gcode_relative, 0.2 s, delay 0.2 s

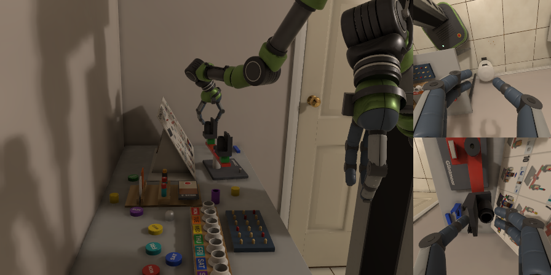R 182 -754 195, -2 -12 -99, 98 -21 1, 43, tips 0 -31 145, 12 30 147, -12 29 147. L 438 316 366, 0 0 -100, 57 82 0, 36, tips 0 27 146, 12 -26 147, -12 -26 147. Base. Camera 862 673 578, -41 -87 -28, -91 42 2

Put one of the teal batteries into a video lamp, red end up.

T1 G91 G1 X32.4 Y32.5 Z10.9 A0.8 B0.2 C11.8 S43.5
T2 G91 G1 X0.0 Y0.0 Z0.0 A0.0 B0.0 C0.0 S35.9
